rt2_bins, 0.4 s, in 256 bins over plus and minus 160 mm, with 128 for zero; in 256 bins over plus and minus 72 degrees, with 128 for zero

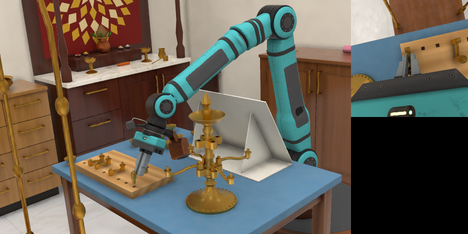R 763 194 71, 46 21 -86, 43 -90 0, 8. Base. Camera 1002 1486 642, -27 -92 -29, -95 30 -7

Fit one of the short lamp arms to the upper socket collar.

0 109 143 152 128 127 153 255 128 128 128
